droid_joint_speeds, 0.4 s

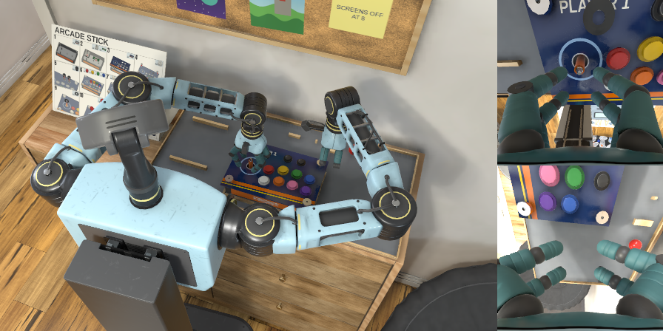R joints 101 75 -94 109 95 -95 33, 437 -348 173, 0 0 -100, 100 2 0, 34, tips 19 -25 109, 19 25 110, -19 25 109, -19 -25 109. L joints 102 -11 -104 73 -73 82 -19, 406 -119 116, -3 7 -100, -15 -99 -6, 31, tips 18 23 131, 19 -23 131, -19 -23 132, -19 23 131. Torso joints 808. Base. Camera -392 -354 1227, 57 17 -81, 26 -96 -1

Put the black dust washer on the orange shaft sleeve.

[-0.09, -0.54, -0.11, -0.09, -0.02, 0.22, -0.78, 0.70, 0.000, 0.000, 0.000, 0.000, 0.000, 0.000, 0.000, 0.000, 0.000, 0.000, 0.000, 0.000, 0.19, 0.68, 0.06, 0.80, 0.00, -0.01, 0.13, 0.72, 0.000, 0.000, 0.000, 0.000, 0.000, 0.000, 0.000, 0.000, 0.000, 0.000, 0.000, 0.000, 0.000, 0.000, 0.000, 0.000]
